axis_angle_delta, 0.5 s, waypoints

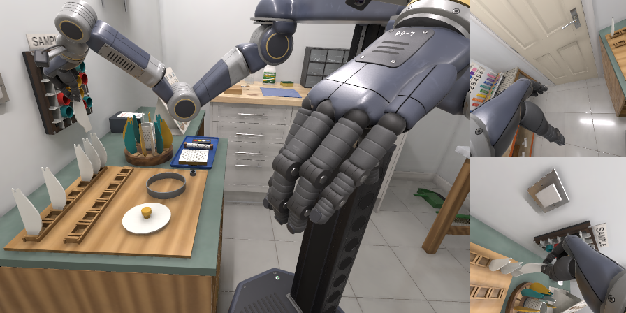R 603 -392 293, -22 -32 -92, 74 -67 5, 0, tips 15 40 125, 16 53 126, 7 45 63, -10 43 56, -22 41 51. L 361 312 358, 0 0 -100, -100 0 0, 96, tips 15 12 123, 21 -106 124, 4 -106 125, -13 -107 122, -28 -104 102. Base. Camera 537 449 485, -43 -79 -44, -89 46 5

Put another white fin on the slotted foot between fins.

right position: -3.4 -6.4 0.1; rotation: -0.05 0.03 -1.00 21.3; thumb: 0.3 1.0 -0.3; index: 0.2 -0.9 -0.3; middle: 0.0 -0.1 0.0; ring: 0.0 0.0 0.0; little: 0.1 0.0 0.0
left position: 0.0 -0.1 0.0; rotation: 0.17 0.98 -0.08 0.2
base: 0.0 0.0 0.0
